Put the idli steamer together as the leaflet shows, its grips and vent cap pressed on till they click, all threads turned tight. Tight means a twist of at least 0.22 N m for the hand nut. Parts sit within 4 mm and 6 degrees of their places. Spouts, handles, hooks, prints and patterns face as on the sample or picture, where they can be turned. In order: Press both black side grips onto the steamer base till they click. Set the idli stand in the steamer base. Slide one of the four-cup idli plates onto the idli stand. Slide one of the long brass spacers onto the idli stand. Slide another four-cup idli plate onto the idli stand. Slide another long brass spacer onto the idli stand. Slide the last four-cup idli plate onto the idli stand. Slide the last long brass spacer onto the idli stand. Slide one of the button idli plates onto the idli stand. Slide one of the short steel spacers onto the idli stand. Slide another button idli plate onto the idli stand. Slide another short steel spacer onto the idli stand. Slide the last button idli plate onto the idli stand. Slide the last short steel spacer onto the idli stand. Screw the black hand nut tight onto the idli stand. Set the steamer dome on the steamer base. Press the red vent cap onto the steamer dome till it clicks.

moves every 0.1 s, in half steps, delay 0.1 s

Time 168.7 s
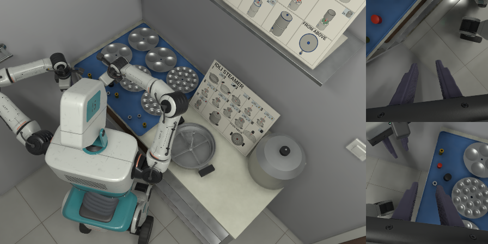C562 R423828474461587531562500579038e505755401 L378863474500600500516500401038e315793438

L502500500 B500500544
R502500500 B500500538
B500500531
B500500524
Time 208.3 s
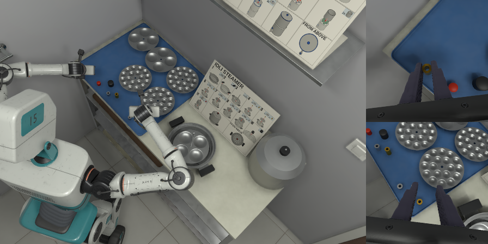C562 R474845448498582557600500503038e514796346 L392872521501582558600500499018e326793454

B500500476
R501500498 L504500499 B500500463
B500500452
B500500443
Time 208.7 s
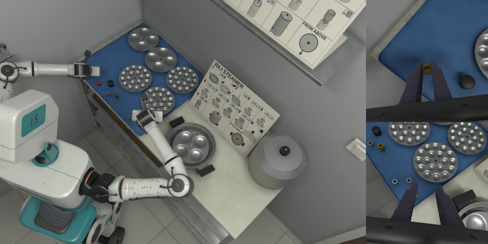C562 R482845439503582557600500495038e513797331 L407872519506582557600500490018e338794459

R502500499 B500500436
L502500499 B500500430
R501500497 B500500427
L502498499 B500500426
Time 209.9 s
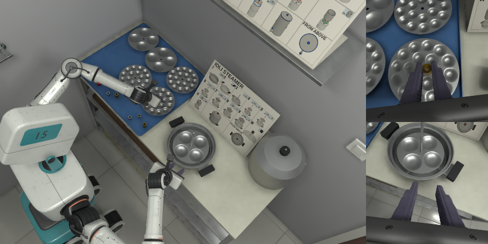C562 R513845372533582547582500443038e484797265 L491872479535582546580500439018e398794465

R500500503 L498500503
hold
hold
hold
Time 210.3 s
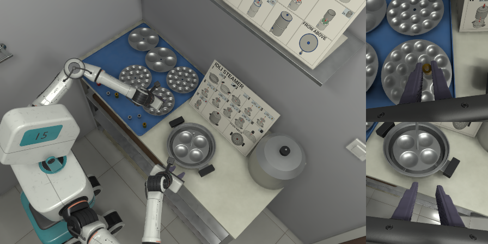C562 R514845370534582547581500441038e482796264 L493872477536582545578500438018e400794465

L512484479500510500500
L523468454500520500500
L533454435500528500500
L540448422500532500500
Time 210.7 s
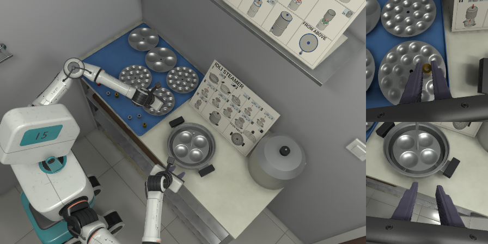C562 R514845370534582547581500441038e482796264 L495869473539582542574500432018e400792464

L542444416500536500500
L541442415500536500500
L541442415500536500500
L542442416500536500500e515484474
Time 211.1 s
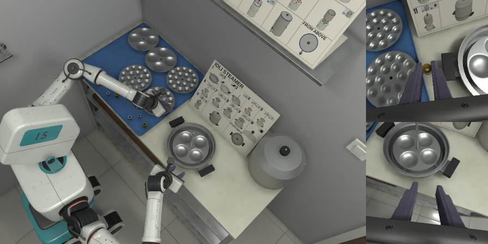C562 R514845370534582547581500441038e482796264 L506855452549582529550500414018e404788459

L541444418498536499500e518486474
L541442415498536499500
L539442414500536500500
L538444416501536498500
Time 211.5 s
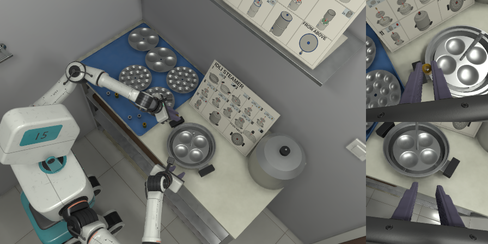C562 R514845370534582547581500441038e482796264 L514844436555582516528500404018e407786454

L536448421500534497500
L532454433500530500500
L523468452500522500500
L515480468498514499500
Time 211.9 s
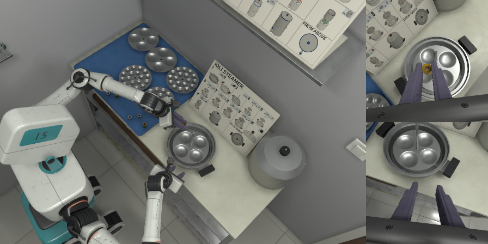C562 R514845370534582546581500441038e482796264 L522832419557582502503500400018e414786445

L507490485
hold
L500500500501500498500
hold
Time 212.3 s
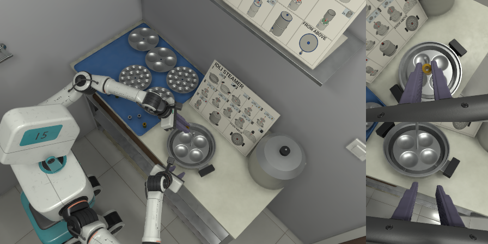C562 R514845370534582547581500441038e482796264 L523830414557582498496500400018e416786443

hold
hold
hold
L514502501
L530502501
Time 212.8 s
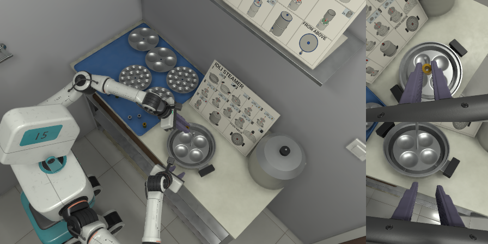C562 R514845370534582547581500441038e482796264 L524830414558582498496500400018e415786443

L536504500
L534502501
L524504501
L514506501
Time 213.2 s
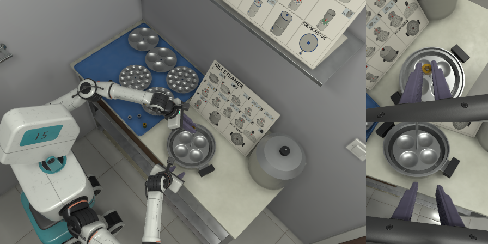C562 R514845370534582547581500441038e482796264 L531831415557582498496500400018e421790436

L507506501
L502506501
L500508500
L500508500
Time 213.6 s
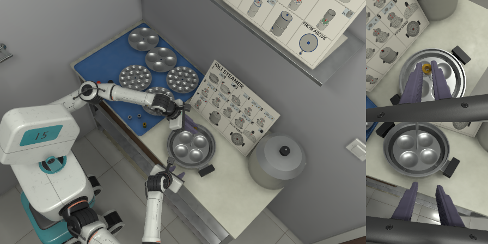C562 R514845370534582547581500441038e482796264 L532832415558582498496500400018e422791434

L500510500
L500508500
L500504500
hold
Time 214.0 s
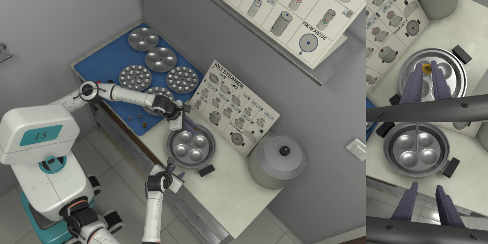C562 R514845370534582547581500441038e482796264 L532834415558582498496500400018e422792435

hold
L500514500
L500526500
L500520500
hold
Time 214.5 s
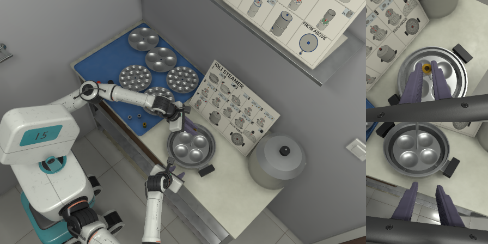C562 R514845370534582547581500441038e482796264 L532837415558582498496500400018e422793436

hold
L500528500
L500556500
L500574500
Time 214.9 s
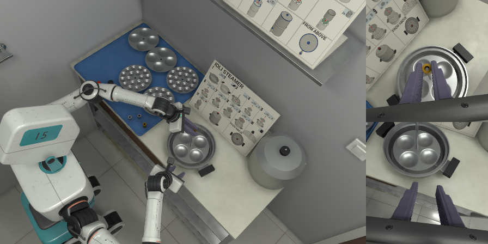C562 R514845369534582547581500441038e482796264 L532840415558582498496500400018e422794437

L500580500
L500584500
L499584502
L500578500
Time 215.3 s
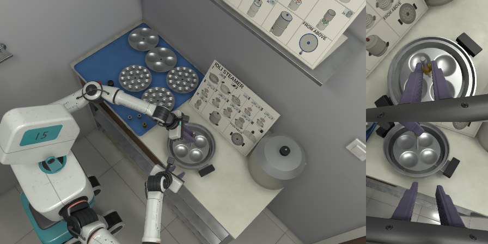C562 R514845370534582547581500441038e482796264 L533857415558582498496500400018e422801440

L500568500
L500550500
L498532499500500500514
L498514499
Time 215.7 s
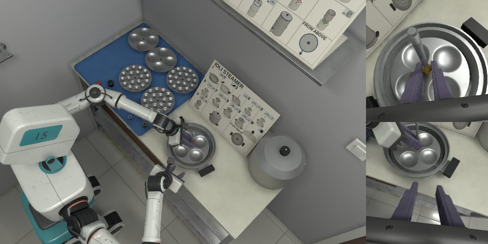C562 R514845370534582547581500441038e482796264 L532872415558582498496500400018e423808442

hold
hold
hold
hold
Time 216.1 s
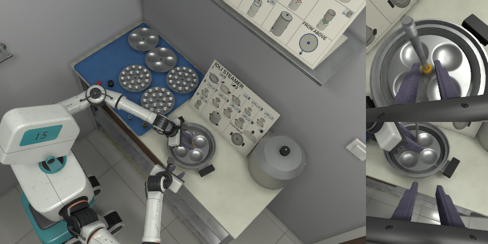C562 R514845370534582547581500441038e482796264 L532874415558582498497500400032e423809442

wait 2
L483482502
L465462503
L454448510e466448537
L455446518499500502506
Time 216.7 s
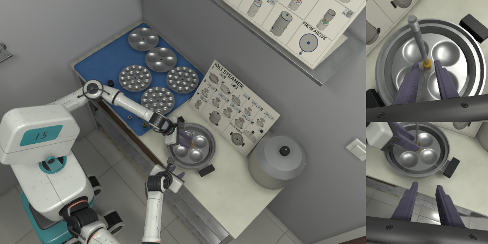C562 R514845370534582547581500441038e482796264 L527869415558581498497500400032e421805445

L478454538497492498500
L503466561496482492500
L524478580496476489500
L535480591494474488500
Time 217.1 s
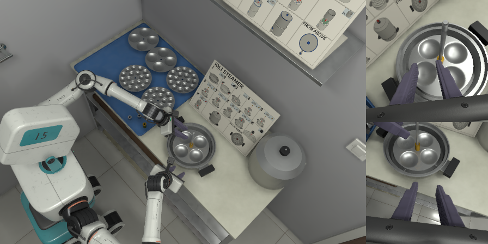C562 R514845370534582547581500441038e482796264 L524860426561579502506498400038e414797452

L539482594494472485500
L539484594494470482500
L535488588494468482500
L531492580494468485500
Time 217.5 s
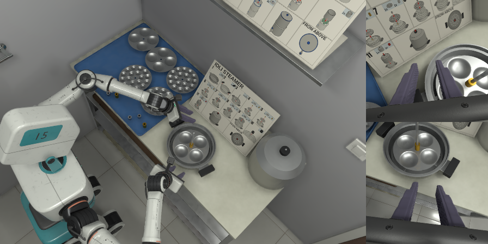C562 R514845370534582547581500441038e482796264 L532856446568572513527491404038e413800454

L527494569494470485500
L525498563495470484500
L521502554495470484500
L519504548495470484500
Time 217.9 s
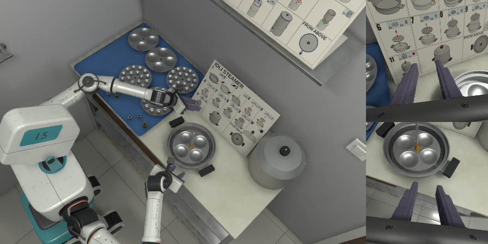C562 R514845370534582547581500441038e482796264 L539855463572564527549481415038e416804452

L514508541494468485500
L511512531494468485500
L507512523494472485500
L505514516495476486500
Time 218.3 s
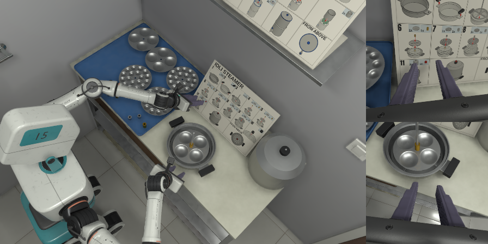C562 R514845370534582547581500441038e482796264 L541857470571558540563472428038e419806449

L501512511496480489500e512504481
L501506506498486493500
L500500503
hold
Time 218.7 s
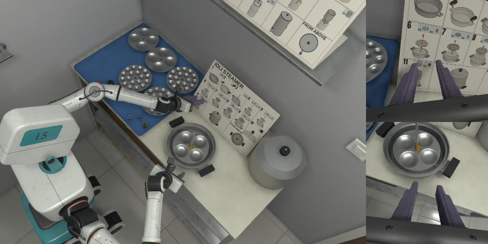C562 R514845369534582547581500441038e482796264 L542859472570554548570466437038e421808445

hold
hold
B500500501
B500500507
B500500519
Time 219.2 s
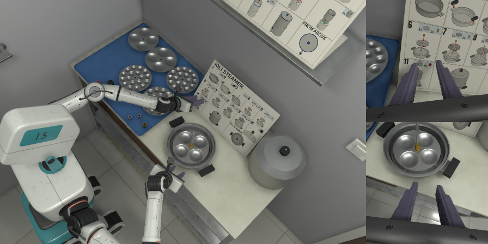C562 R514845370533582547581500442038e482796264 L541859472569554548570466437038e421808445

R500500503 L499500502 B500500534
L497500503 B500500546
B500500556
R499500501 L499500501 B500500564
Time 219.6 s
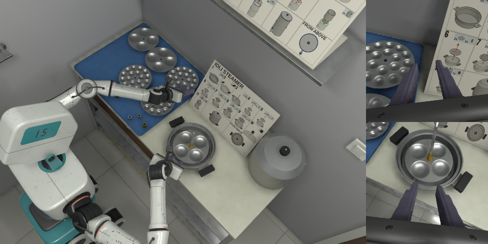C562 R511845385528582550587500451038e490796274 L526859491563554556577466446038e412808449

L499502501 B500500570
B500500572
B500500572
B500500569
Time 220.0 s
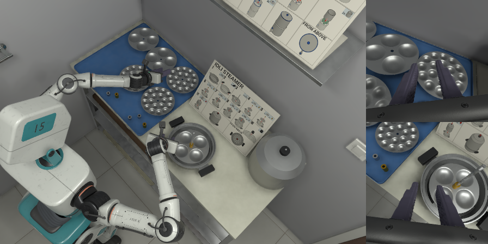C562 R500845413516582555596500471038e504796300 L492859519550554568587466463038e390808454

L500500500500498500500 B500500563
B500500555
L501498497 B500500545
L501498497 B500500533
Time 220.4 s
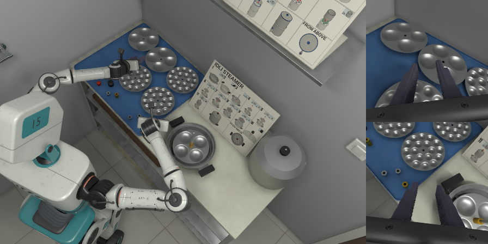C562 R486845435506582557599500490038e512796325 L459859537536554576592466481038e370808454

L502498499 B500500519
R501500497 L504500499 B502500507
R503500497 L506502498500502500500 B510500500
B524500499
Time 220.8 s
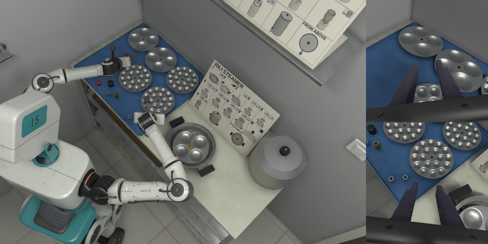C562 R482845440503582557600500495038e513796335 L450859541532554578593466485038e363808454

L499504504 B538500499
B549500500
B556500500
B558500500
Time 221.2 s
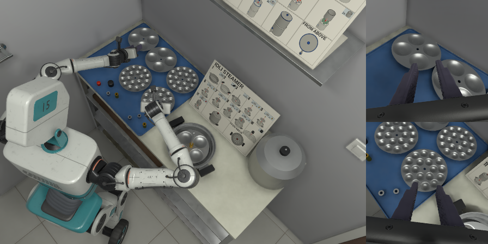C562 R490845457503582557600500494038e519797348 L458859558533554578593466484038e369808468

B556500500
B549500500
B539500499
B526500499
